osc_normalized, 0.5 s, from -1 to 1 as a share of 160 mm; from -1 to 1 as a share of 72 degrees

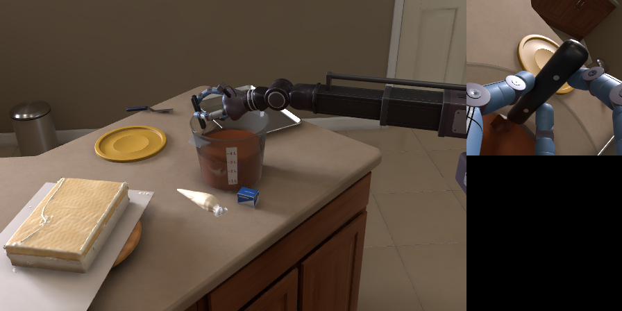R 385 883 208, 34 89 -32, 94 -33 9, 32, tips 0 -18 148, 24 18 149, -21 12 147. Camera -1053 807 904, 86 -1 -51, -3 -100 -4

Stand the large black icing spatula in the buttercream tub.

[0.000, 0.000, -0.008, 0.000, 0.000, 0.000, 0.75, 0.000, -0.020, 0.011, -0.005, 0.016, 0.000, -0.046, 0.095, 0.043]
